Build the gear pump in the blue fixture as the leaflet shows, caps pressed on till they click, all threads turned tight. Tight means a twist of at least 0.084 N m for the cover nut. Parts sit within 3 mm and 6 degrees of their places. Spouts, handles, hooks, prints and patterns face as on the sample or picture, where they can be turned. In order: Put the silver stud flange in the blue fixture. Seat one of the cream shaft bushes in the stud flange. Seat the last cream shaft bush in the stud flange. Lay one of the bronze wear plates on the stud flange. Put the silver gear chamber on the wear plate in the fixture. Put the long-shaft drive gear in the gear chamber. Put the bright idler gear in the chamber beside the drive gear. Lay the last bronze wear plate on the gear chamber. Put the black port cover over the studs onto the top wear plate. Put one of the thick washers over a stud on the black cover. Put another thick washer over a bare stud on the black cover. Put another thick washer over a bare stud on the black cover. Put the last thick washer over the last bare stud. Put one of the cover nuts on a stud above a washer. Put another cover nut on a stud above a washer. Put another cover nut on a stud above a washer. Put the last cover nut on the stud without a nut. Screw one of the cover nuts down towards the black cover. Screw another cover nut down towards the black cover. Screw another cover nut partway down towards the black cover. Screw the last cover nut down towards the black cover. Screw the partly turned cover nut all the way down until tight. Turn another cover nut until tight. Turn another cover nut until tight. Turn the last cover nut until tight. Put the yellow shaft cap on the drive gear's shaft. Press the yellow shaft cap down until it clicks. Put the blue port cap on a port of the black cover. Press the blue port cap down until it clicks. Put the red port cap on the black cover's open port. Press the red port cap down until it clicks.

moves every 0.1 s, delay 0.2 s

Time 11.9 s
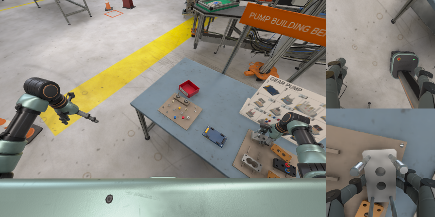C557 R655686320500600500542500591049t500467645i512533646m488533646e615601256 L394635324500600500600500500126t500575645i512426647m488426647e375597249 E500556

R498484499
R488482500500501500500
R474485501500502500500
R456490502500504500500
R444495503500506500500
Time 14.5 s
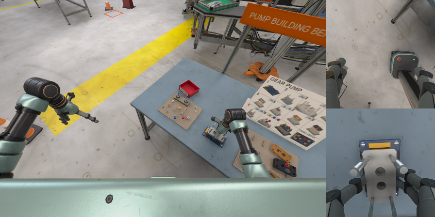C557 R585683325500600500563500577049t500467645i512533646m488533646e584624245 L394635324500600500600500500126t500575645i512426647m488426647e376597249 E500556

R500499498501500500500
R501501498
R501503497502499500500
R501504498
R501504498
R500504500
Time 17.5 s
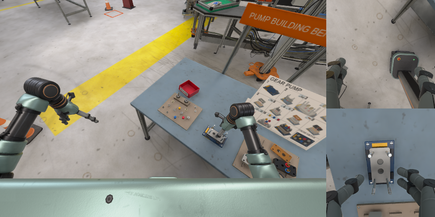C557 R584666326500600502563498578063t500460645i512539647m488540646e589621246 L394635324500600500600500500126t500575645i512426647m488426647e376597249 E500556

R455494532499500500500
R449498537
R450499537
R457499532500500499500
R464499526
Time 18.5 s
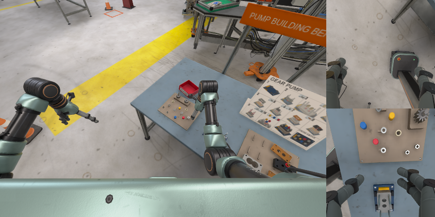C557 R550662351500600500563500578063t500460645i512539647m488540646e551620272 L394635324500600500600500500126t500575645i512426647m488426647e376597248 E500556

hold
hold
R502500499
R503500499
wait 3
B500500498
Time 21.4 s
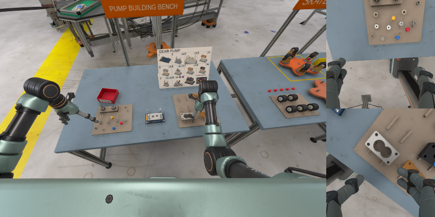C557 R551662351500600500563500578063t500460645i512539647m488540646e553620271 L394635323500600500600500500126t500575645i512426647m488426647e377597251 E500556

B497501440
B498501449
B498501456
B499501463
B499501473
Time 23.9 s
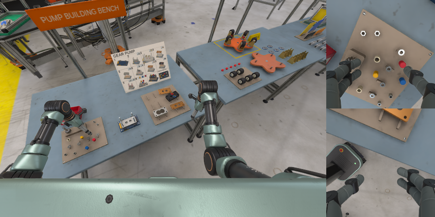C557 R551662351500600500563500578063t500460645i512539647m488540646e552620272 L375678331499600502576502435076t500551646i512458647m488458647e390610252 E500556

L500508500t500491500i500512500m500512500
Lt500491500i500512500m500512500
Lt500489500i500513500m500513500
Lt500488500i500506500m500506500
Lt500487500i500506500m500506500
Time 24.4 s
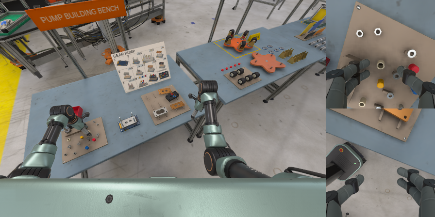C557 R551662351500600500563500578063t500460645i512539647m488540646e552620272 L374683331498600502574503433041t500536646i512477647m488477647e392611253 E500556

Lt500487499
Lt500496499i500506499m500506499
Lt500488495i500511496m500511496
L501498498t500497499i500502499m500502499
L502497498t500490497i500505498m500505498
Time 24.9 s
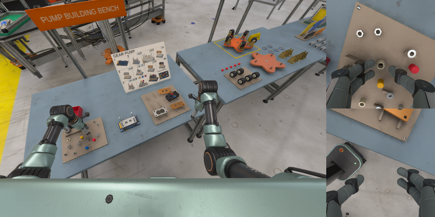C557 R551662351500600500563500578063t500460645i512539647m488540646e552620272 L374683331498600502574503433016t500520644i512487645m488487645e392611253 E500556

Lt500502502i500494502m500494502
L501498499t500502502
hold
hold
L501500499
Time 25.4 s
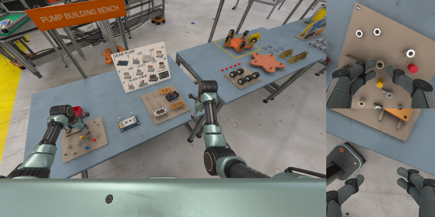C557 R551662351500600500563500578063t500460645i512539647m488540646e552620272 L374683331498600502574503433020t500519645i512482646m488482646e392611253 E500556

L501502499
L501503499
L501504499
L501504499
L501505499
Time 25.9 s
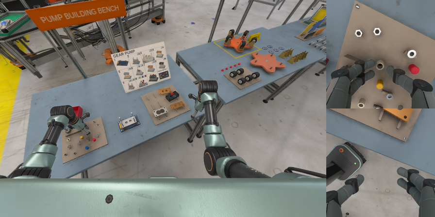C557 R551662351500600500563500578063t500460645i512539647m488540646e552620272 L374684331498600502574503433021t500520645i512482647m488482647e392612253 E500556

L501505499
L501505499
L501504499
L501504499
L501504499
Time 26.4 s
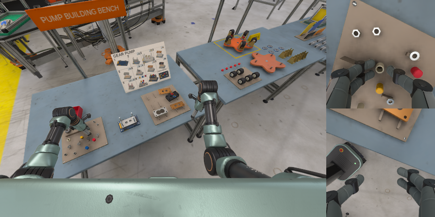C557 R551662351500600500563500578063t500460645i512539647m488540646e552620272 L374688331498600502574503433021t500520645i512482647m488482647e394612254 E500556

L501499499
hold
hold
hold
hold
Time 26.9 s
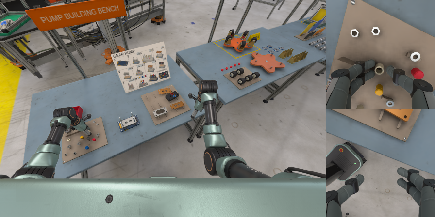C557 R551662351500600500563500578063t500460645i512539647m488540646e552620272 L374688331498600502574503433021t500520645i512482647m488482647e394612254 E500556

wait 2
L501497499
L501496499499500501500t500496500i500504500m500504500
Li500505500m500505500
Lt500495500i500505500m500505500
Lt500495500i500505500m500505500
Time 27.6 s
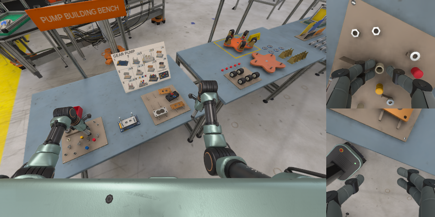C557 R551662351500600500563500578063t500460645i512539647m488540646e552620272 L374687331497600501574503433016t500517645i512484647m488484647e394612254 E500556

Lt500496500i500505500m500505500
Lt500495500i500505500m500505500
Lt500498499i500502499m500502499
Lt500495498i500503498m500503498
Lt500492496i500506497m500506497
Lt500491496
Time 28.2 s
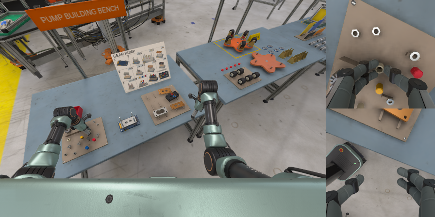C557 R551662351500600500563500578063t500460645i512539647m488540646e552620272 L374687331497600501574503433009t500514646i512488647m488488647e394612254 E500556

Li500507498m500506498
hold
Lm500507498
Li500507497
hold
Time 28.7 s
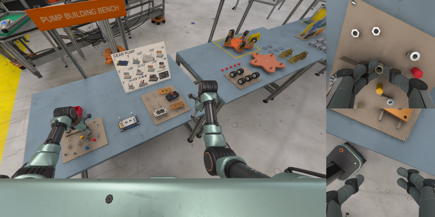C557 R551662351500600500563500578063t500460645i512539647m488540646e552620272 L374687331497600501574503433007t500513645i512489647m488489646e394612254 E500556

L501497499
L501492499
L502484499
L507472501
L515465503
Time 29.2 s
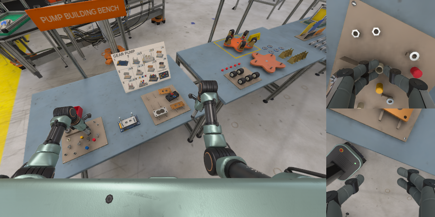C557 R551662351500600500563500578063t500460645i512539647m488540646e552620272 L374685331497600501574503433007t500513645i512489646m488489647e393612253 E500556

L533467508500501500500
L552474513500502500500
L563480517500503500500
L564481518500503500500
L564482518500503500500
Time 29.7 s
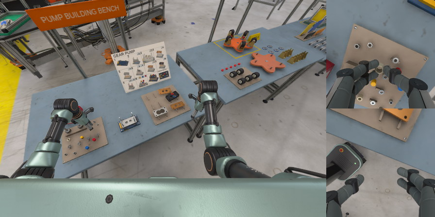C557 R551662351500600500563500578063t500460645i512539647m488540646e552620273 L393671336497600502572503431007t500513645i512489646m488489647e400616256 E500556

L564483518500503500500
L565487518500503500500
L564493517500503500500
L563502516500503500500
L559511516500503499500
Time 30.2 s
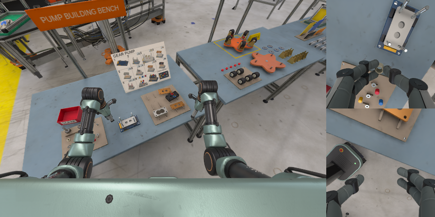C557 R551662351500600500563500578063t500460645i512539647m488540646e551620272 L425664346497600502568503427007t500513645i512489646m488489647e428622267 E500556

L538527510
L516539504500501500500
L501536499
L498524498
L499511498
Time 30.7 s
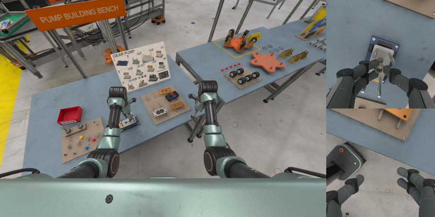C557 R550662350500600500563500578063t500460645i512539647m488540646e551620272 L442677351497600501566503425007t500513645i512489646m488489647e442621270 E500556

hold
hold
L500499499
hold
L499500498501500501500
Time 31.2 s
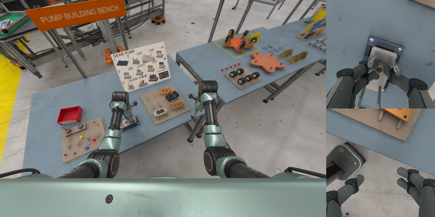C557 R550662350500600500563500578063t500460645i512539647m488540646e551620272 L442680351498600502566503425007t500513645i512489646m488489647e442621270 E500556

L499501498501500502500
L499503497501500503500
L500503498501500503500
L500504498
L500504499t500494498i500505498m500505498
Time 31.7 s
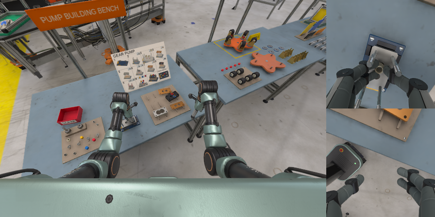C557 R551662351500600500563500578063t500460645i512539647m488540646e551620272 L441682350495600503566506425007t500513645i512489646m488489647e444622268 E500556

L500503499t500498499i500502499m500502499
Lt500501500i500499500m500499500
L500499499t500502500i500498500m500498500
Lt500504500i500497500m500497500
Lt500503500
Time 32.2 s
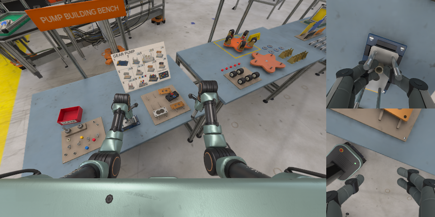C557 R550662351500600500563500578063t500460645i512539647m488540646e551620272 L441683350494600503566507425009t500513645i512487647m488488647e444622269 E500556

hold
hold
hold
Lt500502501
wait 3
L500494499t500501500
L500489499
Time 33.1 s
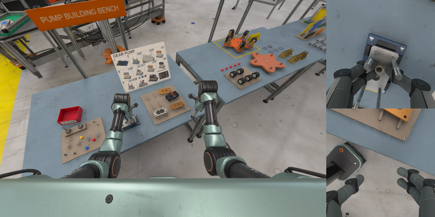C557 R550662351500600500563500578063t500460645i512539647m488540646e551620272 L441683350494600503566507425015t500517645i512485647m488485647e444622268 E500556

L500489500498500497500t500499500i500499500m500499500
L499494500496500494500t500499500
L498497501496500494500
L498498500497500495500
hold
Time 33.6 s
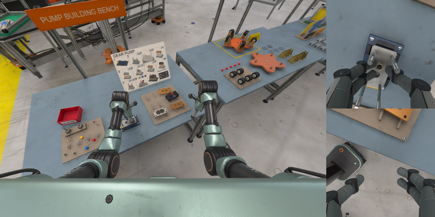C557 R550662351500600500563500578063t500460645i512539647m488540646e551620272 L441679350499600500566501425015t500517645i512484647m488484647e441621271 E500556

hold
hold
Lt500496501i500505500m500506500
hold
Lt500495500i500505500m500506500
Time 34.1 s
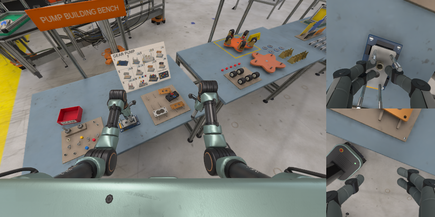C557 R550662351500600500563500578063t500460645i512539647m488540646e551620272 L441679350502600498566497425014t500516645i512485647m488485647e440621272 E500556

Lt500494500i500506500m500506500
Lt500494500i500505500m500506500
Lt500494500i500506500
L500501499t500497499i500502499m500503499
L500503499t500493497i500506498m500506498
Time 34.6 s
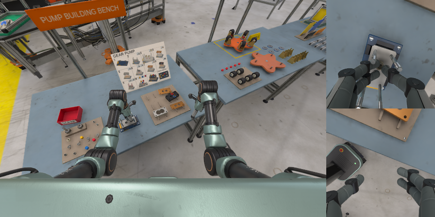C557 R550662350500600500563500578063t500460645i512539647m488540646e551620272 L441679350502600498566497425000t500507646i512493647m488494647e440621272 E500556

L500506499t500490495i500508496m500509496
L500509499t500488494i500510496m500510496
L500512499t500492497i500505498m500506498
L499515499t500495498i500502500m500503499
L499520499
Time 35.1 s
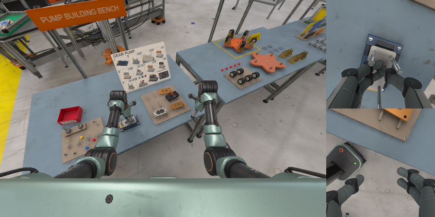C556 R550662351500600500563500578063t500460645i512539647m488540646e551620273 L441681351502600498566497425000t500505645i512498645m488498646e440620273 E500556

L499524499
L500526499t500493497i500501499
hold
Lt500491497i500502499m500503501
Lt500490497m500504501
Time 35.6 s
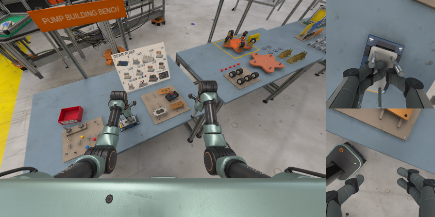C556 R550662352500600501563499578063t500460645i512539647m488540646e551620276 L440682354501600499566498425000t500507645i512499645m488499643e439620277 E500556

Lt500490497i500503499m500502501
L498521499t500492498i500501500m500500501
L497517499t500499500i500496501m500495503
L497511499t500506502i500490502m500488504
L497502500t500508502i500488502m500487504
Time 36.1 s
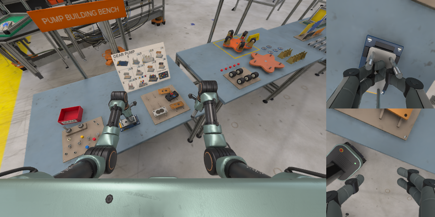C556 R550662352500600501563499578063t500460645i512539647m488540646e551620275 L441683353502600499566498425000t500505643i512500644m488501642e439620276 E500556

L497495500t500509503i500489503
L498491499i500490503m500488505
L499491497i500496501m500489504
Lt500501500i500499500m500492502
Lt500499499m500498500
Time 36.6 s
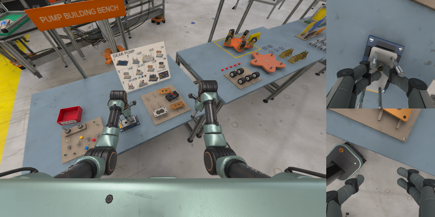C557 R551662350500600500563500578063t500460645i512539647m488540646e552620272 L441680350502600498566497425008t500514646i512488647m488489646e440621271 E500556

Lt500499500m500501500
Lt500495500i500505500m500506500
hold
Lt500495500m500506500
Lt500495500i500505500m500506500
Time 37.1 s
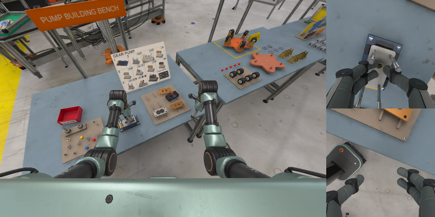C557 R550662351500600500563500578063t500460645i512539647m488540646e551620272 L441680350502600498566497425005t500511646i512490647m488489647e440621272 E500556

L500500499t500497499i500502500m500503499
L500502499t500493497i500505498m500506497
L500505499t500489495i500509496m500509496
L500507499t500488494i500510496m500510496
L500508499t500495498i500504499m500504499
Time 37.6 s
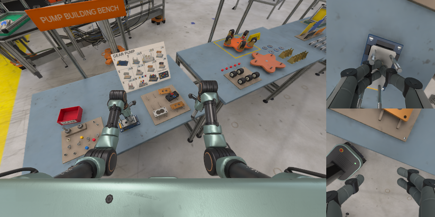C557 R550662351500600500563500578063t500460645i512539647m488540646e551620272 L441680350502600498566497425000t500505644i512495646m488496646e440621272 E500556

L501511498t500498499i500502499m500502499
L501515498
L500517498
L500521498i500502500m500502500
L500524498
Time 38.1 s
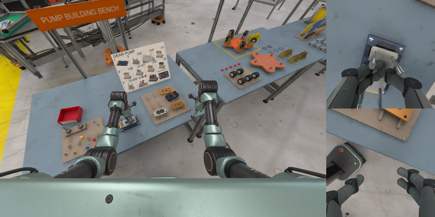C556 R550662351500600501563499578063t500460645i512539647m488540646e551620274 L441683352502600499566498425000t500504644i512497645m488497645e439620274 E500556

L500526498
hold
hold
L501520497
L501513497t500499501i500499501m500499501
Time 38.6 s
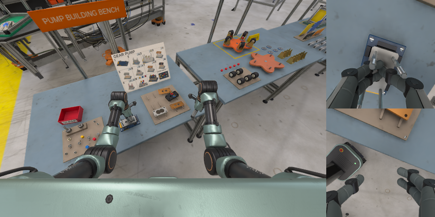C556 R550662352500600501563499578063t500460645i512539647m488540646e551620275 L440683354501600499566499425000t500505643i512497645m488497644e439620276 E500556

L501500497t500505502i500494502m500494502
L501484497t500508502i500491502m500491502
L501467498t500508502i500491502
L500455497t500505501
L500455496t500509500i500491500m500491500
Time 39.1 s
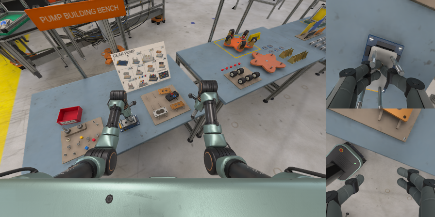C557 R551662350500600500563500578063t500460645i512539647m488540646e552620272 L441677350502600498566497425004t500511645i512490647m488490646e440620271 E500556

L500461498
L501476500501500501500t500506500
L501491500502500502500
L500499499
hold
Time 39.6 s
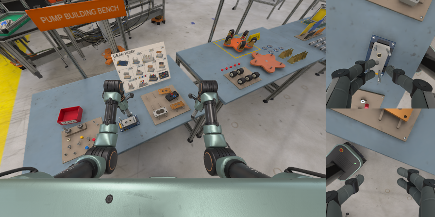C557 R550662351500600500563500578063t500460645i512539647m488540646e551620272 L441662350500600500566500425021t500520645i512481647m488482646e441620272 E500556

hold
hold
L500500499
hold
L500501500
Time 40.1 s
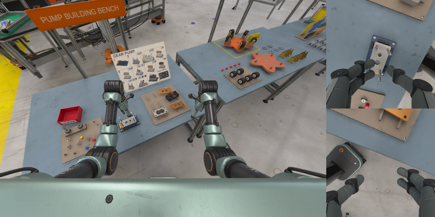C557 R550662351500600500563500578063t500460645i512539647m488540646e551620272 L441662350500600500566500425021t500520645i512481647m488481646e441620272 E500556

hold
L500501499
hold
hold
hold
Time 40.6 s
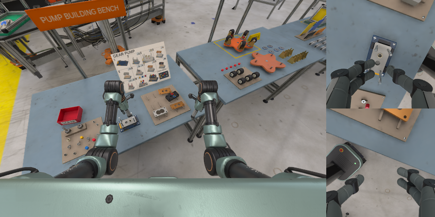C557 R550662351500600500563500578063t500460645i512539647m488540646e551620272 L441662351500600500566500425021t500520645i512481647m488481646e441620272 E500556

L494499497500502500500
L487500494500505501500
L474502490501510501500
L462504485501514501500
L449504481502518501500
L443506479502521501500
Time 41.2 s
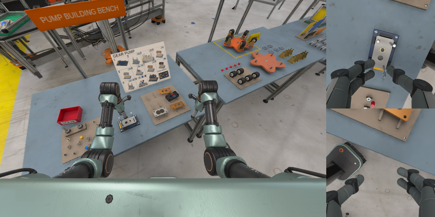C557 R550662350500600500563500578063t500460645i512539647m488540646e551620272 L431663347499600501556501417021t500520645i512481647m488481646e432622268 E500556

L439508478501523500500
L439510478500523500500
L439512478500523500500
L441512478500522500500
L439512477500523500500
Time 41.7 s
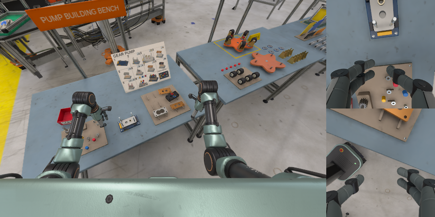C557 R551662351500600500563500578063t500460645i512539647m488540646e552620272 L402668337499600503521503402021t500520645i512481647m488481646e404618256 E500556

L440512478500523500500
L440512478500523500500
L441512478500522500500
L441512478500522501500
L442512478500523501500
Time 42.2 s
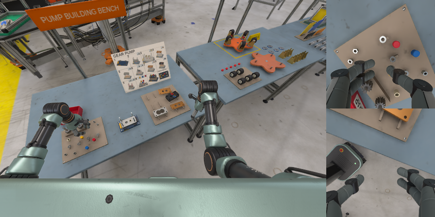C557 R551662351500600500563500578063t500460645i512539647m488540646e552620273 L368676325501600503477503403021t500520645i512481647m488481646e384605247 E500556

L448510481501521500500
L457510484501517500500
L472510489500511501500
L488510494500506501500
L498507497
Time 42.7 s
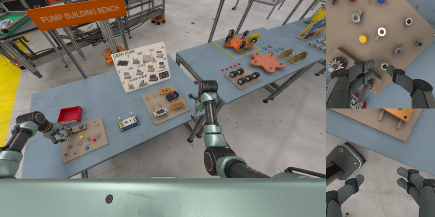C557 R551662351500600500563500578063t500460645i512539647m488540646e552620273 L347681318502600503451503413021t500520645i512481647m488481646e378599247 E500556

hold
hold
hold
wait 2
L502497499
hold
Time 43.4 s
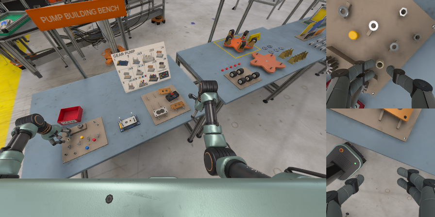C557 R551662351500600500563500578063t500460645i512539647m488540646e552620273 L346683317501600503450503414021t500520645i512481647m488481646e378600248 E500556

hold
hold
L501503498
L501507498
L502509498
L502508499
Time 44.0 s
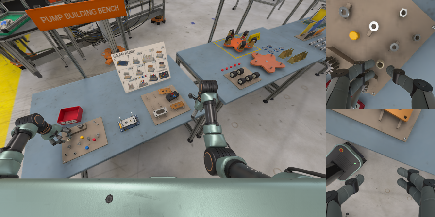C557 R551662351500600500563500578063t500460645i512539647m488540646e552620273 L346684317501600503450503414021t500520645i512481647m488481646e379600248 E500556

L502505499
L501501499
hold
Lt500496500i500504500m500504500
Lt500495500i500505500m500505500
Li500505500
